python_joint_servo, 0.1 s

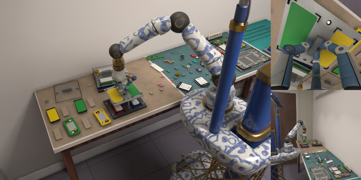R joints -23 41 34 87 -25 63 -20, 419 362 112, -2 -4 -100, 13 99 -4, 15, tips 0 -17 147, 13 9 146, -12 9 146. Torso joints 550. Base. Camera -569 886 1046, 65 -40 -64, -55 -83 -4
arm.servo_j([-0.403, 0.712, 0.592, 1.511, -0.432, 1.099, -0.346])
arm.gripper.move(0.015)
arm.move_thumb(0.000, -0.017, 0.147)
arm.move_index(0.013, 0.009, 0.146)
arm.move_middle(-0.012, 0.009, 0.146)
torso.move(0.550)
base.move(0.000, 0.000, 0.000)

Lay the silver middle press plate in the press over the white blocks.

arm.servo_j([-0.413, 0.743, 0.574, 1.532, -0.450, 1.049, -0.332])
arm.gripper.move(0.001)
arm.move_thumb(0.000, -0.008, 0.143)
arm.move_index(0.006, 0.003, 0.142)
arm.move_middle(-0.004, 0.003, 0.141)
